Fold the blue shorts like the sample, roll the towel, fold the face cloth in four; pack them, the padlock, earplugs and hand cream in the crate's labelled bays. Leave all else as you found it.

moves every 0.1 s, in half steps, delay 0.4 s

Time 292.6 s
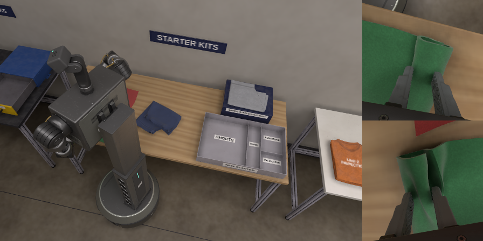C553 R344906567483598503596517480028e390806607 L334906526483599503404483521028e336847449

Le503504492
R498496502499500496497 L496496501501498496500
R490492503498500488496 L490492501498500488500
R481486504497500479500 L486490502496500483497
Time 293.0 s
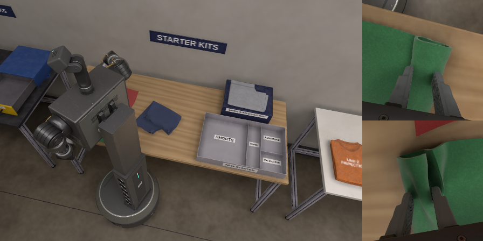C553 R343906567483598504596517480028e390806607 L334906526484599503404483521028e337847447

R477486503495500475500 L490494501
R481486504495502477500
L500500500
R500496502501500496500
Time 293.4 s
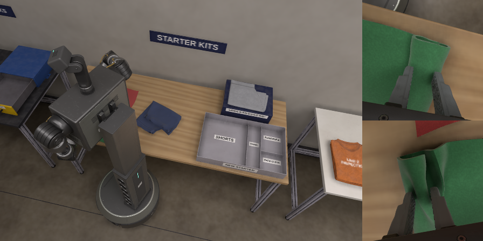C553 R342905567488599502597512480024e385804606 L332905526489599503403489520028e341848447

R504500501500500500503
R500500500
R498500500500500500500
R498500500
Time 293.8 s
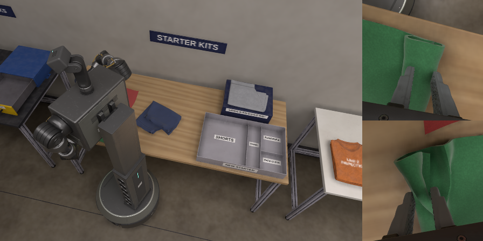C553 R339903568500600500598500479024e378802603 L331905526492600502402492520025e342848448

hold
hold
hold
hold
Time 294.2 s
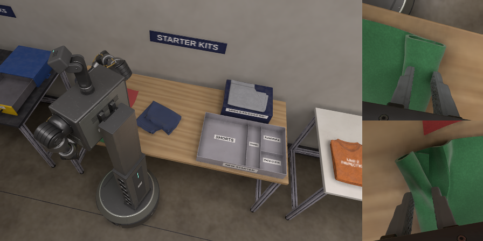C553 R339903568500600500598500479027e378802603 L332905526491600502402491520025e342848448

hold
R494500499 L496500499 B499500499
R490500501500498500500 L490500501500498500500 B497500496
R484500502 L486500502 B494500492
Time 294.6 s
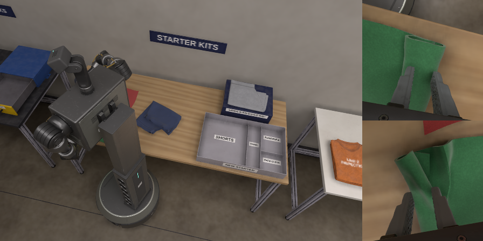C553 R339903568500600500598500479027e378802603 L331905526492600502402491520025e342848448

R479498503500498500500 L483498504500498500500 B491500488
R473498504500498500500 L479498505500498500500 B489500485
R469498506500496500500 L473498504500496500500 B488500482
R459500507500494500500 L465500503500494500500 B486500480
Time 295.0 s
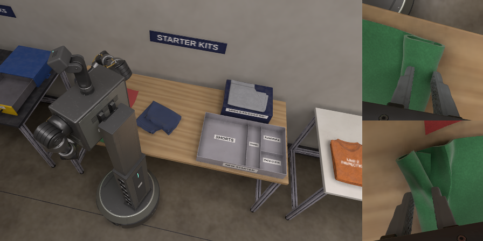C553 R339903568500600500598500479027e379802603 L331905526492600502402492520025e342848448

R453500506500494500500 L461500503500494500500 B485500479
R447500503502494500500 L458500500500494500500 B484500478
R447498501502492500500 L458500498502492500500 B484500478
R446498499500492502500 L456500496502492502500 B483500478
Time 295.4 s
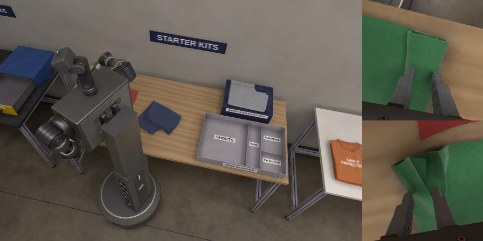C553 R342903570501600500597499477027e385802598 L333905528492600502403492523025e344847450

R446498499500492502500 L456500496500492502500 B484500478
R448500499500492500500 L458498496500492500500 B485500479
R450500497500492500500 L462498497500492500500 B487500482
R452500496500492500500 L465500493500492500500 B489500485
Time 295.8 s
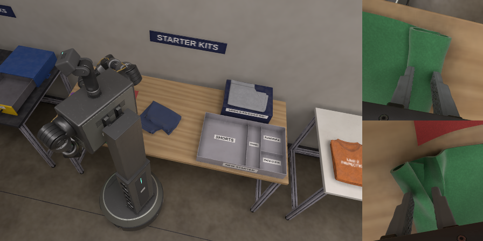C553 R343903570501600500597499476027e389801592 L334905529492600502403492523025e346847451

R458500494502492500500 L469500492500492500500 B491500488
R465500493502494500500 L475502491500494500500 B493500491
R473500492500496500500 L481500489500496500500 B496500495
R479498491500496500500 L487500490500496500500
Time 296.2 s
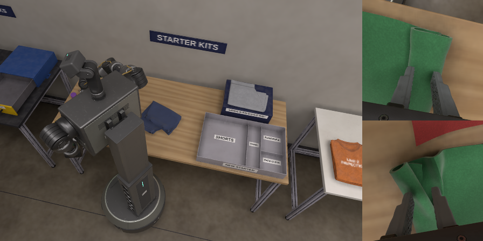C553 R343903570500600500597500476027e393801582 L334905529492600502403491523025e347846451

R485500492 L489500490
R489500492500498500500 L491502493500498500500
R494500497 L497500496500498500500
L500500498
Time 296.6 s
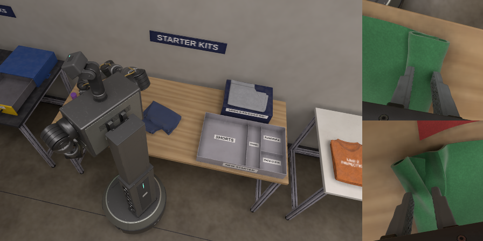C553 R341903569500600500598500478027e391800576 L332904527492600502403491521025e348847449

hold
hold
hold
hold
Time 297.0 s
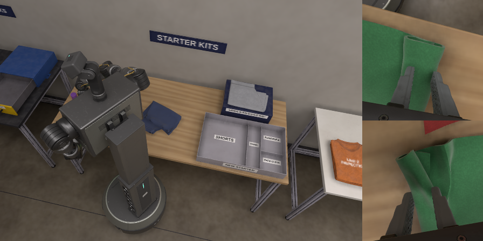C553 R339903568500600500598500479027e389800575 L331905526492600502402492520025e348847448

hold
Le493496507
hold
Le486494514
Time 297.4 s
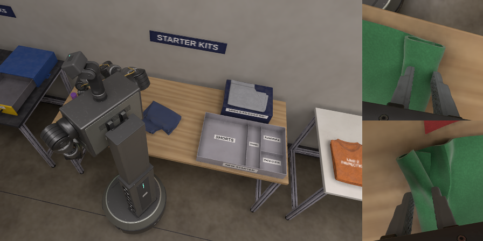C553 R339903568500600500598500479027e389800575 L331905526492600502402492520025e348847448

Le485492518
Le481488522
Le481488522
Le478486525
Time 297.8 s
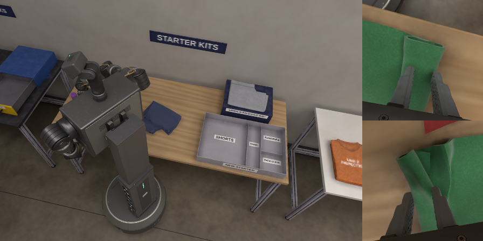C553 R339903568500600500598500479027e389800575 L331905526491600502402491520025e346846449

Le474484527
Le470480528
L500500500e464478529
Le458474529
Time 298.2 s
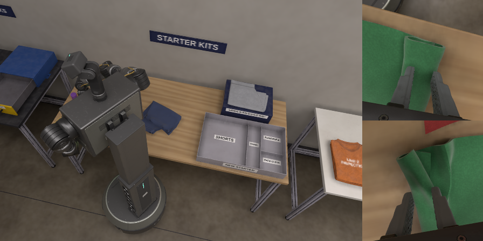C553 R339903568500600500598500479027e389800575 L331905526491600502402491520025e342844454

Le452470528
Le448466527
Le444464527
L500498502e446462525
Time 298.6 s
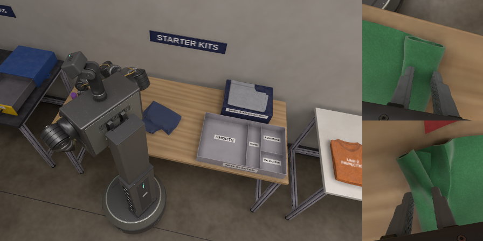C553 R339903568500600500598500479027e389800575 L331905526491600502402491520025e334840459

Le448460525
Le450456526
Le452454526
Le456450528
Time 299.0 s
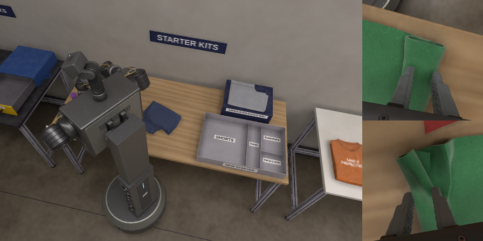C553 R339903568500600500598500479027e389800575 L331905526491600502402491520025e326835463

Le462452527
L500500500
Le489486507
hold
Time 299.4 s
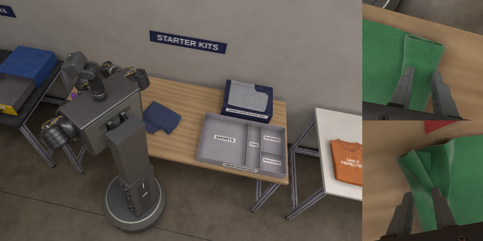C553 R339903568500600500598500479027e389800575 L331905526491600502402491520025e314824469

hold
hold
hold
Re511520495
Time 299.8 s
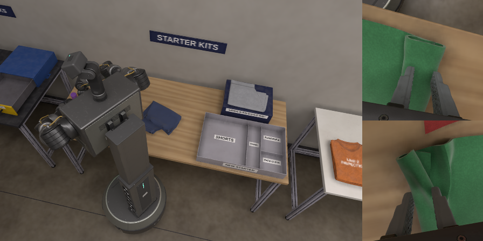C553 R339903568500600500598500479027e389800575 L331905526492600502402491520025e312820472

Re519534492
Re522540489
R500500500e520538489
Re518538484
Re516536484
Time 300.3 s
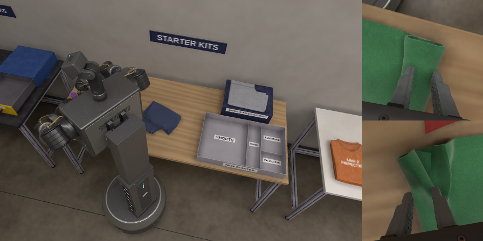C553 R339903568500600500598500479027e391804574 L331905526492600502402492520025e311819472

Re517534482
Re515534480
Re515534478
Re513534478
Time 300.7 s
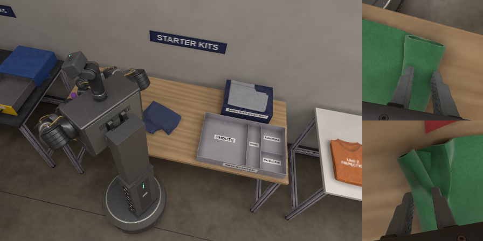C553 R339903568500600500598500479027e394810572 L331905526492600502402492520025e311820472

Re513532476
Re512532473
Re512532471
Re512532469
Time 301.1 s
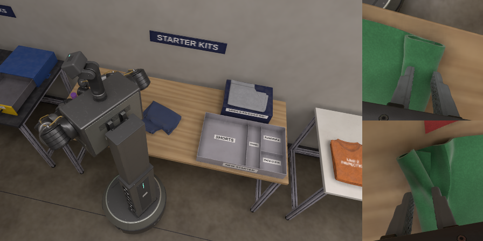C553 R339903568500600500598499479027e397816568 L331905526492600502402492520025e311819472

Re512530467
Re513530465
Re511532463
R492498501502500500503e504522468 L498498500500500498505
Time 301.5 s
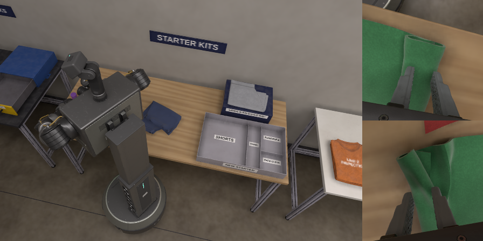C553 R339903568501600500598499479027e399823563 L331905526492600502402492520025e311820472

R475490507e486500486 L492492503499500494500
R456486510500500500500 L485490504498502488500
R446496513499500494500 L481498504496502481500
R452510510498500488500 L481506504495500477500
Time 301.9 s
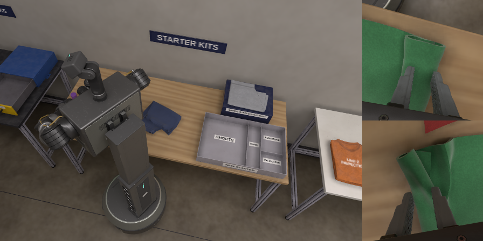C553 R339903568501600500598499479027e402830555 L331905526492600502402492520025e311819472

R481522506498500486500 L485514504495500479500
R510530497498500488500 L492520503496500483500
R529532494498500488500 L498522500498500486500
R533528494498500488500 L502522500498500488500
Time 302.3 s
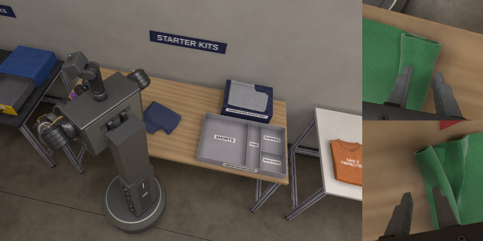C553 R330902570504600499598496479030e390820556 L328904527502600500402502521030e309817472

R527524494499500490500 L502520500499500492500
R519518496 L500518500499500496500
R510510497500500498500
hold
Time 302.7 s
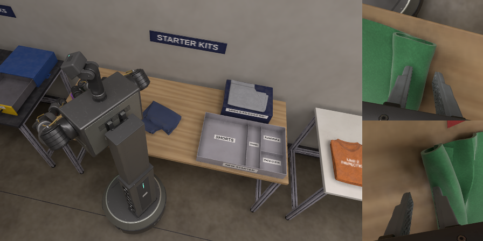C553 R333908569513599497597486479030e385816554 L327908527514599497403514520030e310817474

hold
R500500500
hold
hold
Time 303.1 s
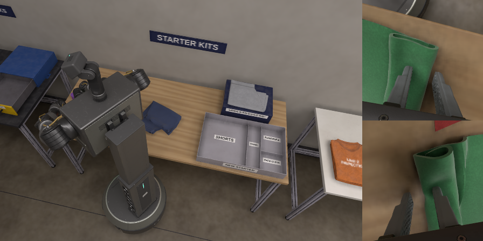C553 R336911569517598497596483480030e385817554 L327911527517598496404518520030e312817475

R504502499
R508502499 L502502500
R510502497 L502504500
R510500497
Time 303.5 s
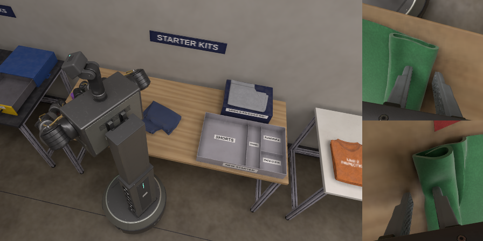C553 R336911569517598497596483480030e385817554 L327911527517598496404517520030e312817475

R506502499
R504502501 L500502498
hold
R502502500 L500502500
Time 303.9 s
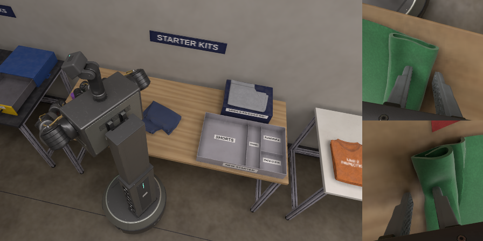C553 R337911568517598497596483480029e387818554 L327911527517598496404517520030e312817475

L500502500
R502504500
hold
R500502500 L500502500
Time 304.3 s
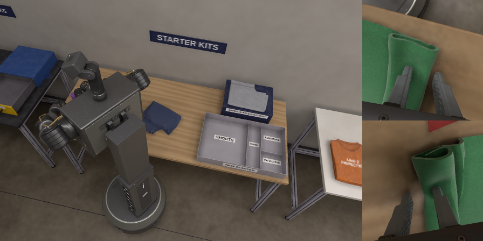C553 R338911568517598497596483480029e388819554 L327912527517598496404517520030e312817475

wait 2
R502502500500500500495 L504502499500500500494
R506502499500500500489 L506502499500500500489
R508502499 L506502499
R506502499500500500495 L506500499500500500492
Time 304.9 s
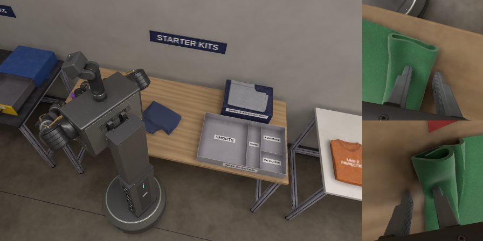C553 R338911568517598497596483480030e387819554 L327912527517598496404517520030e312817475

R506502499 L506502499
R506502499500500500493 L506502499500500500493
R508502499500500500493 L506502499500500500493
R508504499 L508504497
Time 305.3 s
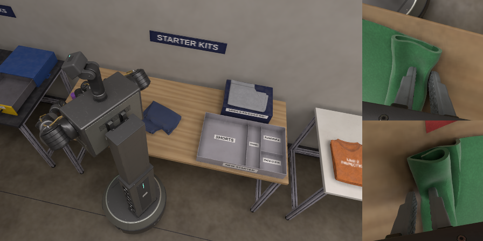C553 R339911568517598497596482480014e388820554 L328912527517598496404517520015e312818475

hold
hold
R502504500500500500490
hold
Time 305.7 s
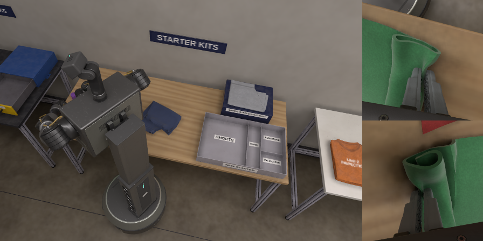C553 R340911568517598497596483480006e390821555 L329911527517598497404517520007e312818474

hold
hold
hold
R488502502503500510500 L490500501502500512500
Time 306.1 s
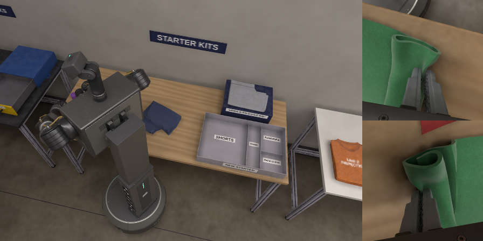C553 R340911568517599497596483480004e390821555 L330911527517598497404517520007e312818474

R471500506503500523500 L477496503505500523500
R462498509504500529500 L469494506506500529500
R460496511506502531500 L467494506506500529500
R462496509508502533500 L467494506506500531495
R465494507507500535500 L469492506506500533500
R467492506507500535500 L471492508507500535500
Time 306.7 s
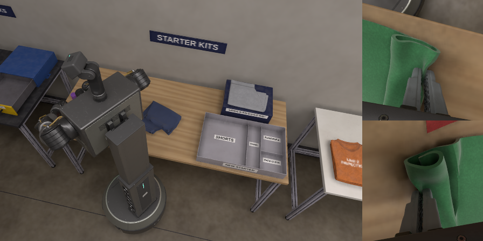C553 R337911569508600498598492480004e395825555 L327911527507600499402508521006e311819472

R471492506507500535500 L473492506507500535500
R484492502507500537500 L486492502507500535500
R500492500507500537500 L500492500507500535500
R508490497507500535500 L510492497507500535500
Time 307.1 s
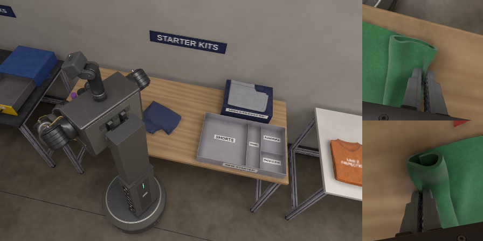C553 R330910570486599503597514480003e405831557 L320909528485599503403485520004e310819472

R510490497507500535500 L512490498507500535500
R510492497507500535500 L512492498508500533500
R513494496508500533500 L512494498506500531500
R513494496506500531500 L513496496506500529500
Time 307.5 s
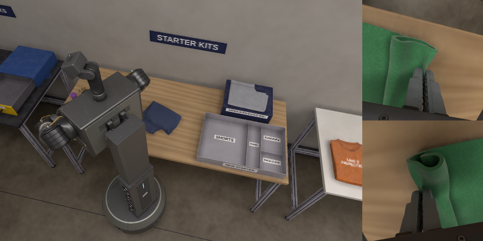C553 R327908571463593508591538481003e421837558 L318908529462592508410461519004e314821473

R513496496506500529500 L513496496506500529500
R514496498506500529500 L513496496506500529500e549512513
R516494498506500529500 L517494496506500529500
R531498494505500521500 L531498494504500519500
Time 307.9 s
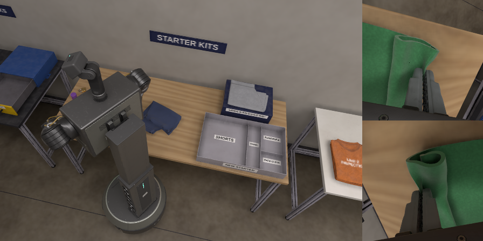C553 R329906570445583511581556483003e433840558 L320906528445583511419444517004e320823474

R543504492 L544504490
R544510490 L544510490
R533514492 L534514490
R519512494 L521510495
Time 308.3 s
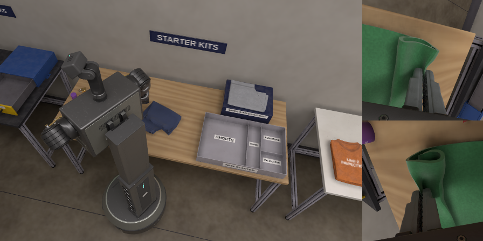C553 R333905569429569514567573486003e447843556 L324905527428568515433427514004e331827477

hold
hold
L498502500
hold
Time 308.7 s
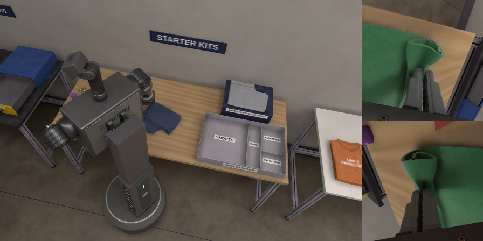C553 R341907568427567515565574486003e454843555 L332907526428567515434426514004e336829476

hold
hold
Le497504494
Le489510480
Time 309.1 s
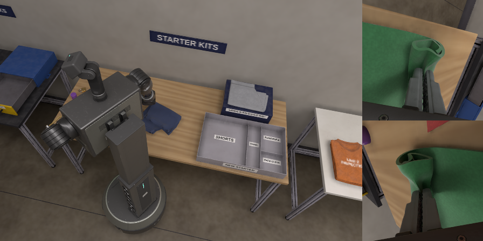C553 R341908567427567515566574486003e454843555 L332908526428567515434426514004e336829476

Le483514474
Le482514471
Le481512475
L500498500502500502500e483510478
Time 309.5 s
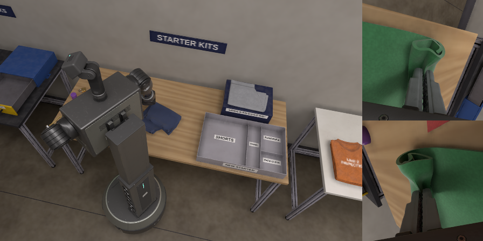C553 R341908567427567515566574486003e454843555 L332908526428567515434426514004e335830475

R506500501 L506500499e490508483
R516498498 L519500496
R527500496 L527502494
R531506494 L531508494
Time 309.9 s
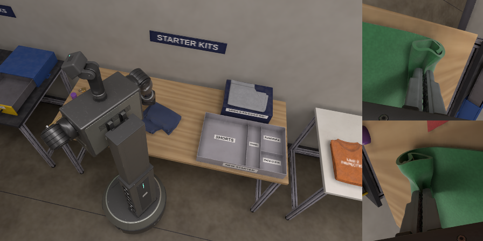C553 R341908567427567515566574486003e454843555 L332908526428567515434426514004e333832471

R525508493 L525508495
R512506498 L514504498
L504502499
hold
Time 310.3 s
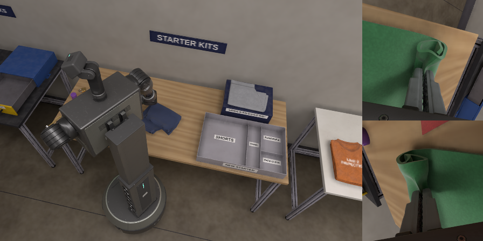C553 R346908567427567515566574486003e458843555 L337908525427567515435426513004e334834468

hold
R502498498500502498515 L502498500500500500514
R504496499501502496500 L502496498498500498500
R504496497499500496500 L504496499499502496500
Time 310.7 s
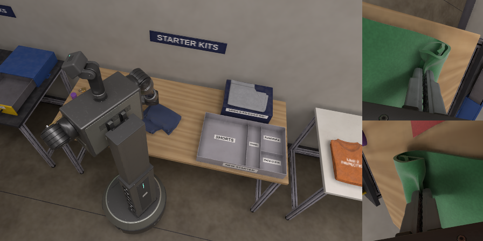C553 R347909566427567515566574486003e459843554 L339909525427567515435426513004e335834469

R502496498499500494517 L504494499499502494510
R504492497496500485500 L508492499498500486500
R508490497495500477500 L510490497495500477500
R506484499495500475500 L504486499494500473500
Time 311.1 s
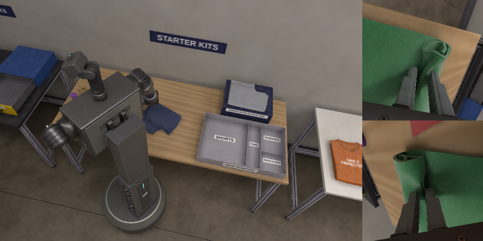C553 R348908566429569515567573486018e459843554 L339908524428568515433427514018e335835468

R502484500495500475500 L500484500493500475500
R496482499495500475500 L496484499495500477500
R494484501494500473503 L496484501495500475503
R488486502492500469500 L488486502494500471500
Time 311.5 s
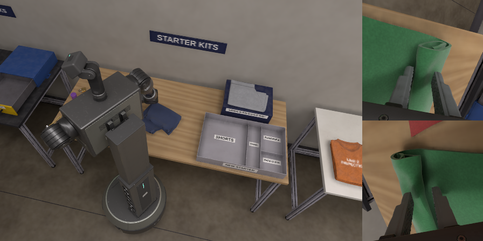C553 R349907566437576514575565484028e458842556 L341907524436576514426435516028e333836465

R479488505493500465504 L481488506493500465504
R475490507491500460500 L473490504493500463500
R473490506491500460500 L473492504493500463500
R475496505491500462500 L473498503493500465500
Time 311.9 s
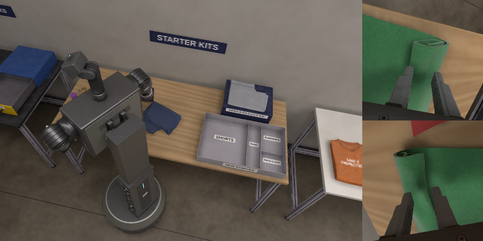C553 R349904566451587511585550482030e451841560 L340903525451587510415450518028e332839457

R475504503493500463500 L475506505492498467500
R475508503493500465500 L475510505492498467500e515490536
R475508503492500467500 L477508505494500469500e500482542
R486504502495498477500 L485504504496500481500
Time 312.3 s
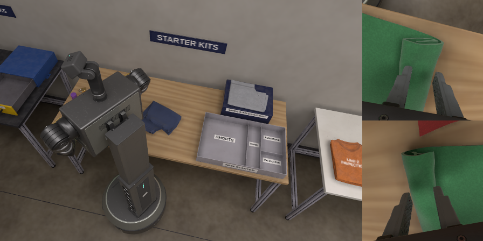C553 R343902567478597505595523479032e422837560 L334901525479598505405478521032e340844453

hold
L502498500500500500500
L504498499500500500500
hold
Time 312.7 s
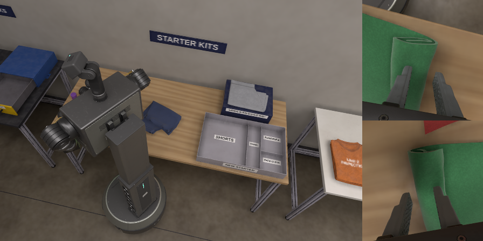C553 R339903568500600500598500479032e402827559 L330903526499600501402499521032e341841459

hold
L498500500
R498504500498502498500 L500502500500500498500
R500518500496502487500 L502516500496500487500
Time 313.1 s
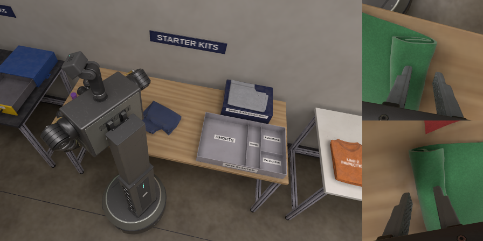C553 R339903568500600501598500480032e401827559 L330903526500600500402499521032e341841460

R502532500493500477500 L500532500493500475500
R500538502494500473500 L498536502494498471500
R498534502495500475500e419442473 L496534499496498473500
R500518498498500484500
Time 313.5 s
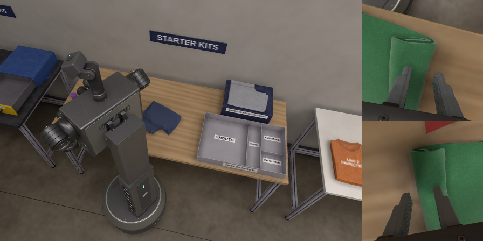C553 R339904568502600500598498479032e401826559 L330904526501600500402501521032e341841460

R504506497 L502506498
L504500499500500500500
L502500500
hold
